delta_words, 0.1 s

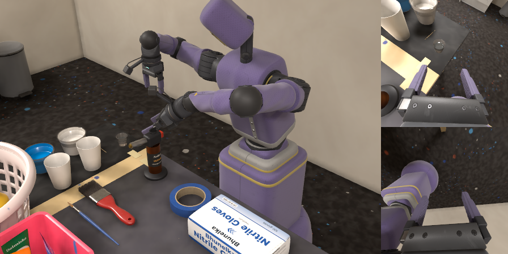R -157 693 1416, 0 100 0, -70 0 72, 68. L -154 715 1185, -78 58 24, 29 0 96, 68. Camera 792, -2 52 85, 100 4 0

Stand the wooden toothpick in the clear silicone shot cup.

R left 2 near 4 tipaway 0 close 40 L near 1 tipaway 0 close 19
